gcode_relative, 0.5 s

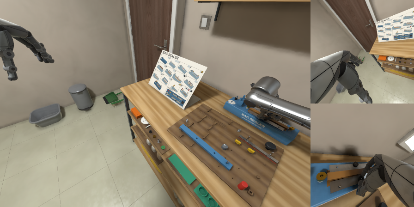R 625 -571 75, -1 -4 -100, -11 -99 4, 6, tips 17 35 122, 19 66 123, 7 48 68, -11 47 60. L 473 399 414, 0 0 -100, -100 0 0, 104, tips 9 10 133, 25 -112 135, 6 -113 135, -11 -113 131. Base. Camera 139 5 568, 76 5 -65, 6 -100 0

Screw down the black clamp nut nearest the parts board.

T1 G91 G1 X0.6 Y-1.0 Z0.1 A-0.1 B0.0 C25.3 S9.6
T1 M100 (thumb) -0.8 -8.6 1.7
T1 M100 (index) -0.7 8.5 2.5
T1 M100 (middle) 0.0 -1.5 -0.1
T2 G91 G1 X0.4 Y0.3 Z-0.3
